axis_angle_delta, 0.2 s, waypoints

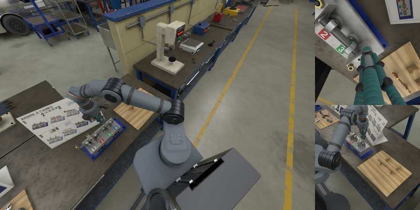R 519 293 146, 0 0 -100, 91 41 0, 12. Base. Camera 2 131 850, 49 -30 -81, -52 -85 0

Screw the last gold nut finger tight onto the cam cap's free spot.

position: 0.0 0.0 0.1; rotation: 0.00 0.00 -1.00 27.0; gripper: 0.0
base: 0.0 0.0 0.0
